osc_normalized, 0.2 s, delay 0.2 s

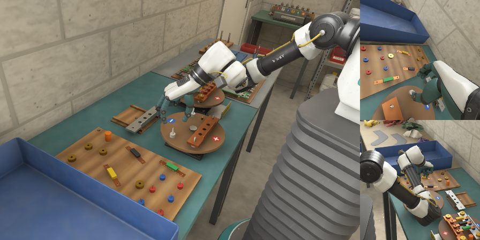R 405 -392 139, 0 0 -100, 84 -54 0, 48, tips 15 16 125, 24 78 126, 6 78 126, -10 40 66, -21 39 60. Base. Camera 898 81 598, -61 -56 -56, -73 68 12

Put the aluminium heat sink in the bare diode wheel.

[0.029, -0.246, -0.085, 0.003, 0.002, -0.242, 0.01, 0.000, 0.000, 0.000, 0.000, 0.000, 0.000, 0.000, 0.000, 0.000, 0.000, 0.000, 0.000, 0.000, 0.000, 0.000, 0.000, 0.000, 0.000]
